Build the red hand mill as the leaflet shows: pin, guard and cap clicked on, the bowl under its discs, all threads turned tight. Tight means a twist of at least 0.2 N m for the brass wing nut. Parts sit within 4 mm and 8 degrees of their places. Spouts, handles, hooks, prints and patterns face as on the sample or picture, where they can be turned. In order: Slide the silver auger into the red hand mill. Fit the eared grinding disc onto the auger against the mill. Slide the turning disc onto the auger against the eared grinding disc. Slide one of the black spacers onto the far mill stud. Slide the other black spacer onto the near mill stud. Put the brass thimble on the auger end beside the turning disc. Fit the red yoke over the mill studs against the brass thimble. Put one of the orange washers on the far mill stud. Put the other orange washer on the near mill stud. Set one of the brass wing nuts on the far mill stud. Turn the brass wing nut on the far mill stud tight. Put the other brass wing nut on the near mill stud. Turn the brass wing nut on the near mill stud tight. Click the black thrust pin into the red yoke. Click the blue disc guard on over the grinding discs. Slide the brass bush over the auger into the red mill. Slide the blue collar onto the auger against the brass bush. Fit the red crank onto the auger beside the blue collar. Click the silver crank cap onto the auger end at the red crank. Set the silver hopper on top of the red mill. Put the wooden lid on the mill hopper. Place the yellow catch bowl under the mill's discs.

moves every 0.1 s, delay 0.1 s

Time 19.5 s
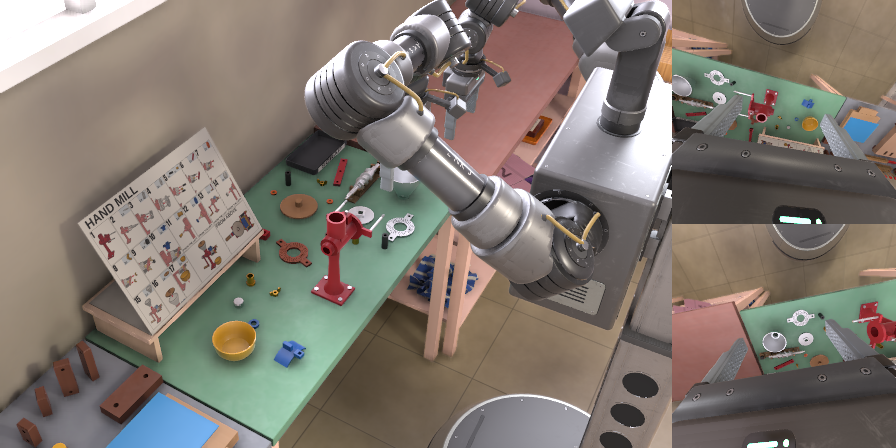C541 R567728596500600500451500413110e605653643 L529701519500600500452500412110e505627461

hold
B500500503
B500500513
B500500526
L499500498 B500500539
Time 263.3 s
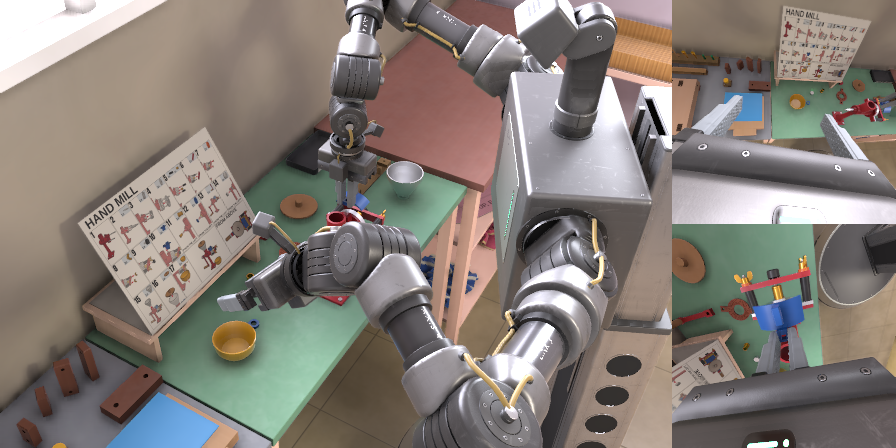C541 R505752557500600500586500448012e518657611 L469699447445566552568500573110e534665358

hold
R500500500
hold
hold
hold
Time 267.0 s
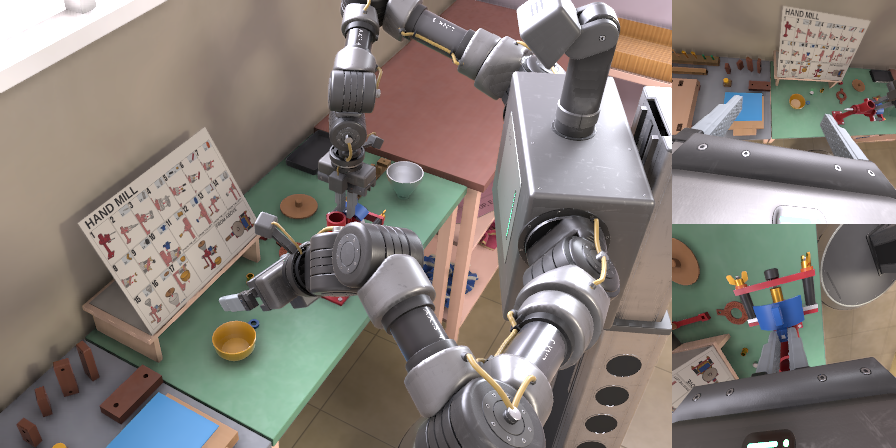C541 R505758557500600501585501448012e515662610 L470699447445565552568500573110e534665358

R500501500
R500500500
hold
R500499500
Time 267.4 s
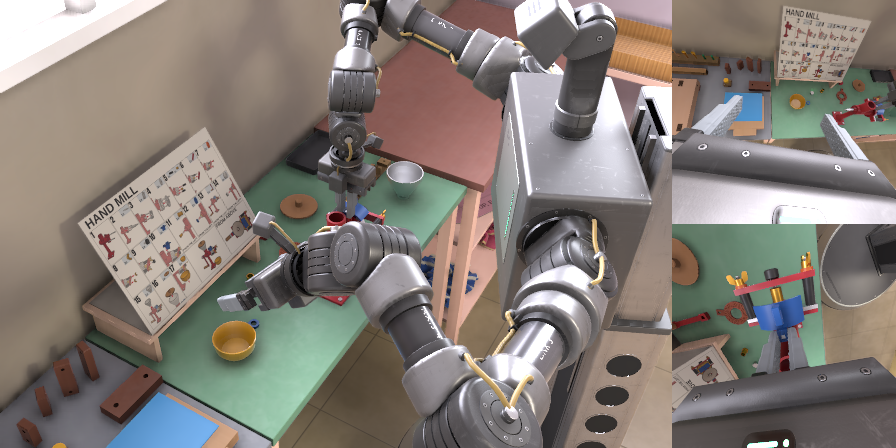C541 R505758557500600501585500448012e515662610 L469699447445566552568500573110e534665358

hold
R500498500
R500497500
hold
hold
hold
R501500500500500500500
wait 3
R501500500500500500514
hold
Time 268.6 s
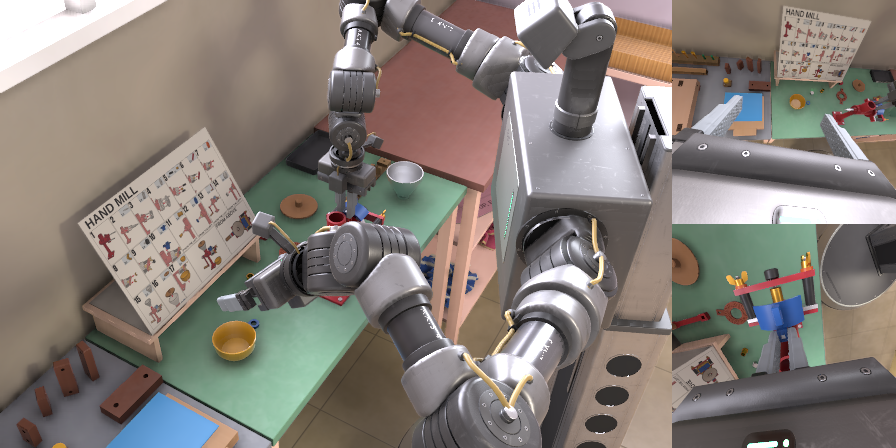C541 R505758557500600501585500448012e515662610 L469699447445566552568500573110e534665358

hold
R500500500
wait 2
R500488500500500499508
R499476500
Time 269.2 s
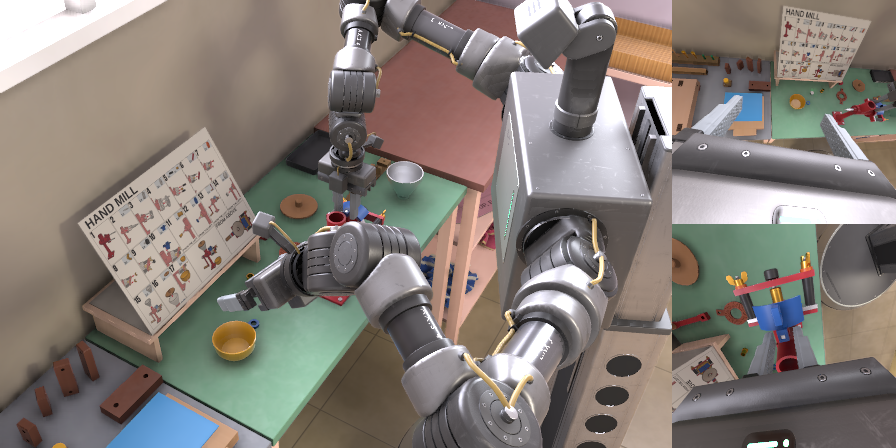C541 R506758557500600501585500448026e515662610 L469699447445566552568500573110e534665358

R497471500501499500500
R494475499502497501500
R488484498503493501500
R482493497504490501500
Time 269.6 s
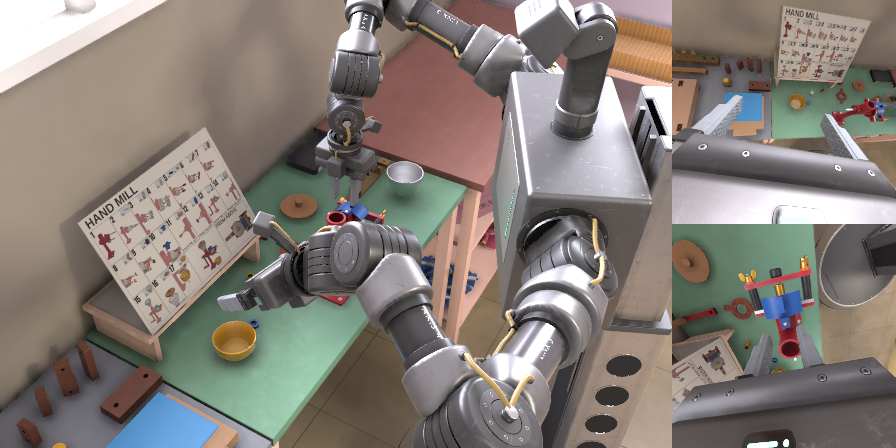C541 R504748557500600502586501449034e518655610 L469699447445565552568500573110e534665358

R476500497505487501500
R472503497506485501500e492491473
R470505496506484502500e493487468
R470504496507484503500e492492469
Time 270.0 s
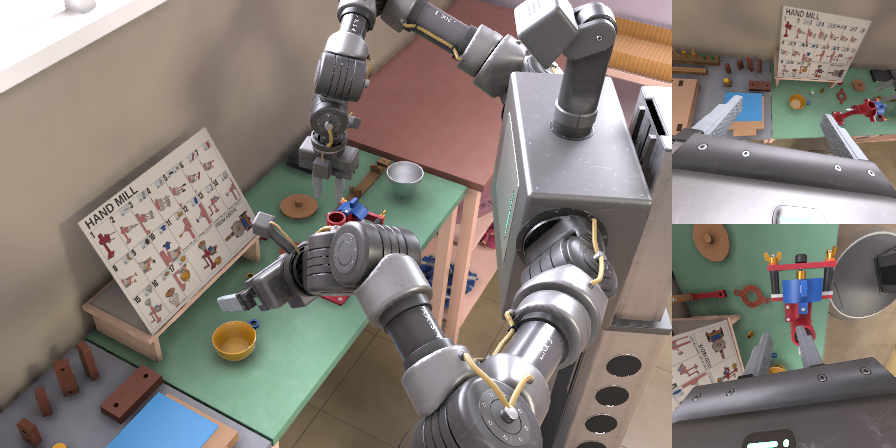C541 R495747555498600509594505466034e515652601 L469699447445566552568500573110e534665358

R472506496507483503500e491499473
R474509496506483502500
R476511496506483502500
R479512497506483502500
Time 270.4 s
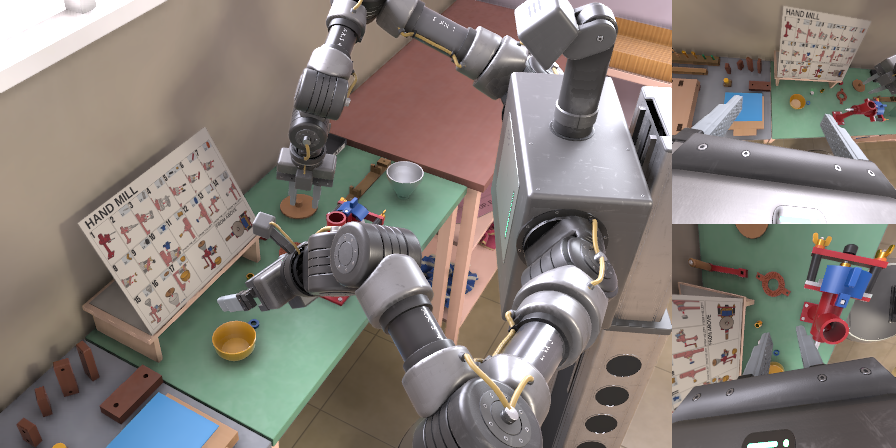C541 R482749553492598517599510492034e511650589 L469699447445566552568500573110e534665358

R483514496506483502500
R485516496506483502500
R487518497506483502500
R489520497506483501500
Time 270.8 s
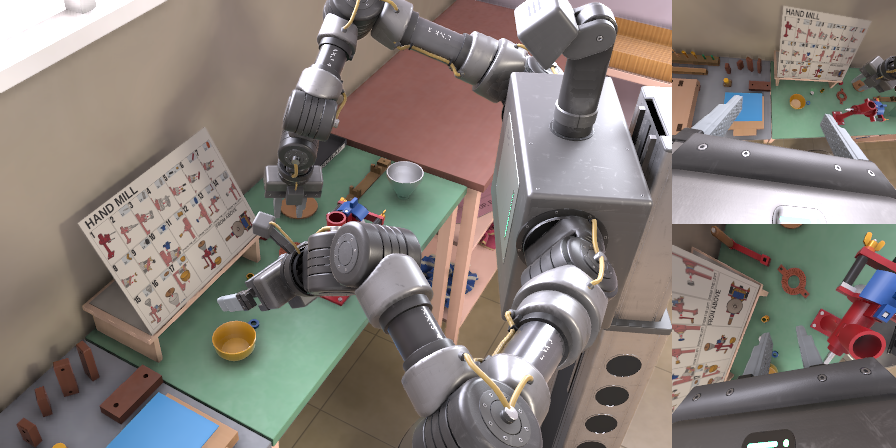C541 R474755552485596523598511518034e508654581 L469699447445566552568500573110e534665358

R491521497506482501500
R491521496506482501500
R491521496505483502500e493521494
R490521497505483502500e493523495
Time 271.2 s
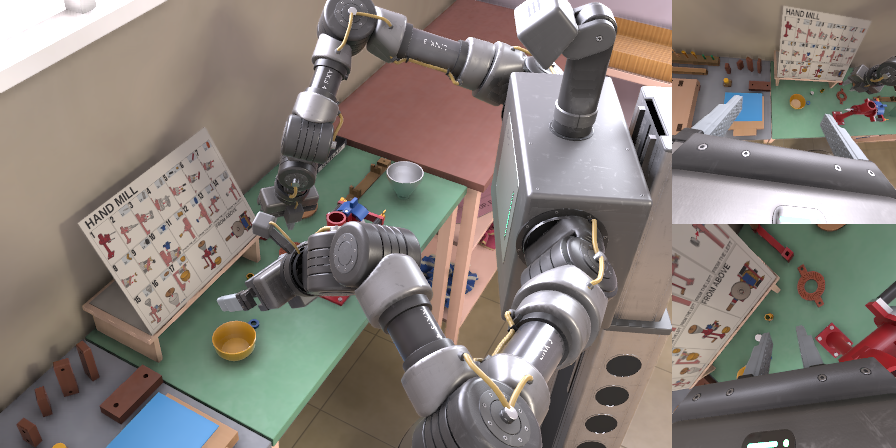C541 R470764551477594526589510544034e505660575 L469699447445566552568500573110e534665358

R490521497506483501500e494523496
R490521496506482501500e495522498
R491521496506482501500e496521498
R491520496505483502500e496522498
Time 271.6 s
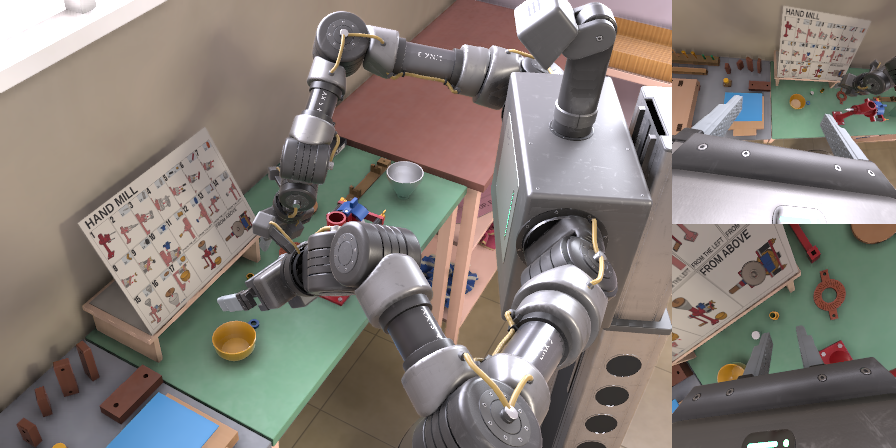C541 R465773549469591527575506566034e502670573 L469699447445566552568500573110e534665358

R492519496505485502500e497522501
R492518498504487501500e498519502
R491520500503490501500e498523503
R490522502502493501500e498527506
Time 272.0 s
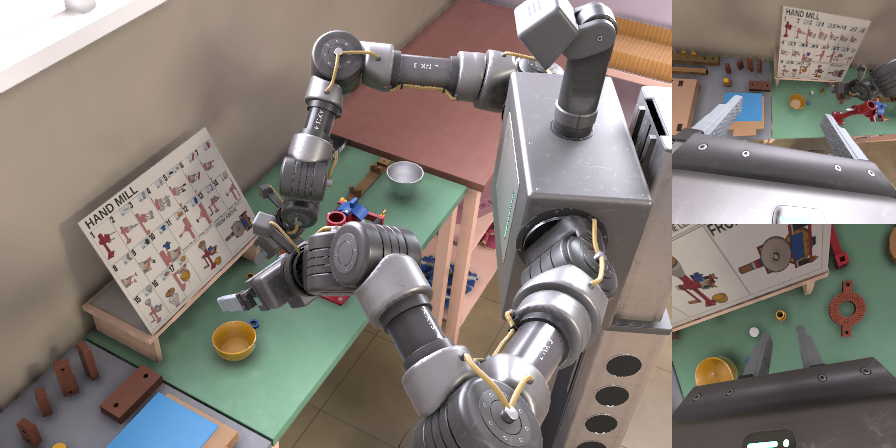C541 R462782547461588526558502582034e501680573 L469699447445566552568500573110e534665358

R491520503501496500500e498523505
R493515503500498500500e499516505
R497507502e500510505
R499502501
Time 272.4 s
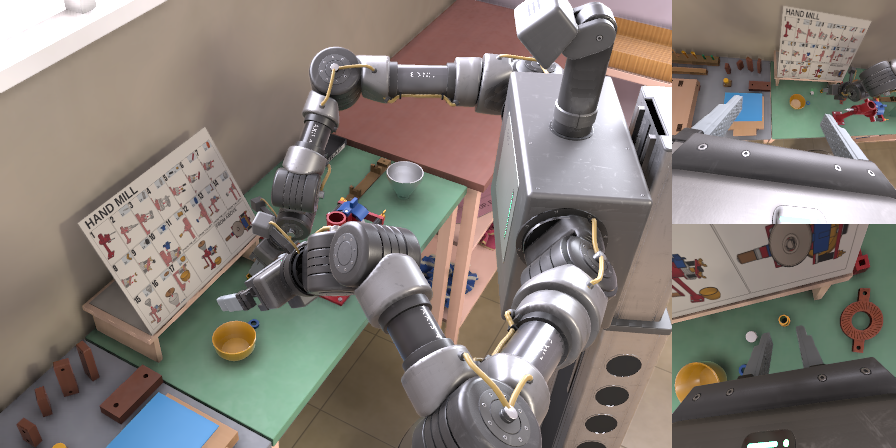C541 R458790548459588525552500585034e500689575 L469699447445566552568500573110e534665358

hold
hold
hold
R496508503
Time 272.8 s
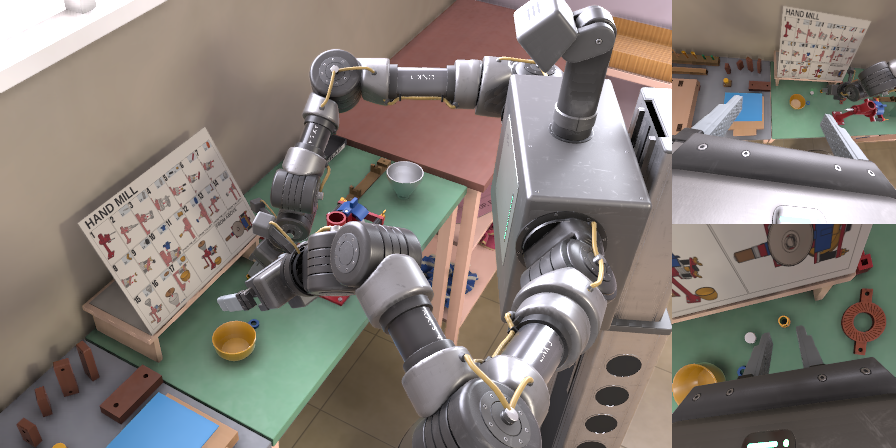C541 R458791549459588524552500586034e500690576 L469699447445566552568500573110e534666358

R492516505e501517503
R490520506501500500500e501523505
R491519506e502522503
R493516505e501514500
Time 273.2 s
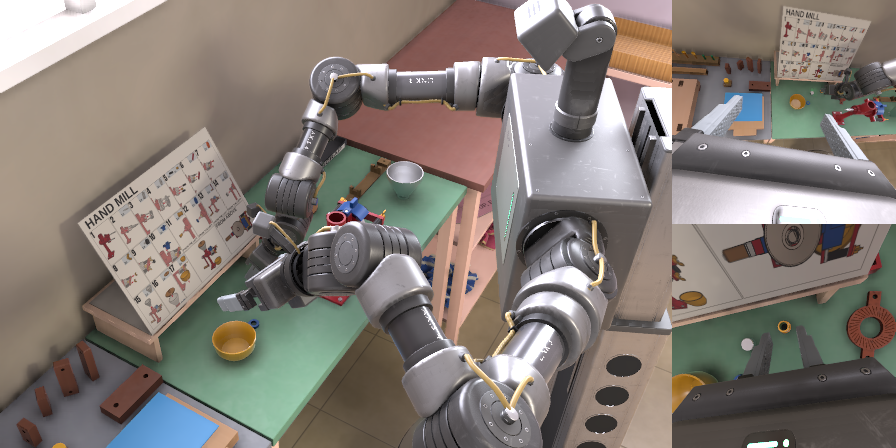C541 R455796550459588525552500586034e501696577 L469699447445565552568500573110e534666358

R494511503e501510500
R498507501e500505499
R499502501e500501499
hold
